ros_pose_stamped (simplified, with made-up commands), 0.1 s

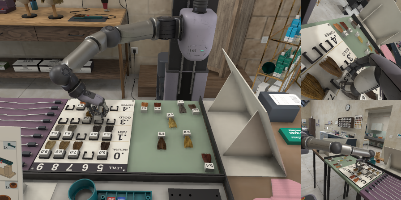R 470 -425 910, 0 1 -100, 2 100 1, 22, tips 13 21 104, 20 55 106, 6 56 105, -8 35 50. Base. Camera 1108 -225 1433, -82 0 -58, -1 100 1
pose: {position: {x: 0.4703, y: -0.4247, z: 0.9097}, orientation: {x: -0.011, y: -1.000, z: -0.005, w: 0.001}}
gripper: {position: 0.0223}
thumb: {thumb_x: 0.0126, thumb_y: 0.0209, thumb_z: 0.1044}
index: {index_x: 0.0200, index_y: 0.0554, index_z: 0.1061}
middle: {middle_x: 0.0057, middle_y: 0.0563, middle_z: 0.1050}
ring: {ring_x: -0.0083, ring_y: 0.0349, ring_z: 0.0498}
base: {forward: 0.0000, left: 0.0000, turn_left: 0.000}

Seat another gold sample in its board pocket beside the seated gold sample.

pose: {position: {x: 0.4698, y: -0.4245, z: 0.8990}, orientation: {x: -0.011, y: -1.000, z: -0.011, w: 0.009}}
gripper: {position: 0.0075}
thumb: {thumb_x: 0.0137, thumb_y: 0.0281, thumb_z: 0.1029}
index: {index_x: 0.0194, index_y: 0.0512, index_z: 0.1050}
middle: {middle_x: 0.0052, middle_y: 0.0547, middle_z: 0.1044}
ring: {ring_x: -0.0083, ring_y: 0.0350, ring_z: 0.0498}
base: {forward: 0.0001, left: -0.0001, turn_left: 0.000}
